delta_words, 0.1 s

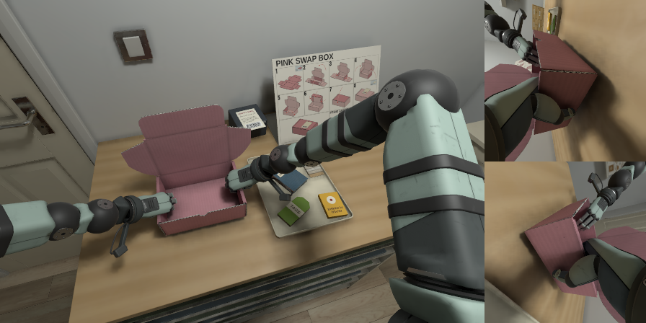R -15 589 405, -14 93 35, -97 -5 -25, 5, tips 13 26 104, 17 43 105, 4 44 105, -10 44 102. L -221 601 346, -12 87 48, -94 6 -34, 5, tips 8 -30 104, 17 -47 104, 4 -49 104, -11 -49 103. Base. Head -14 49. Camera 637, 0 75 66, 100 0 0

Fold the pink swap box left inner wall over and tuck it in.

R down 4 away 1 tipaway 0 close 5t503515495i500495498m499496498r500497499 L down 4 away 1 tipaway 0 close 5t502487496i500504498m500502499r501504499 B500500500 E500500
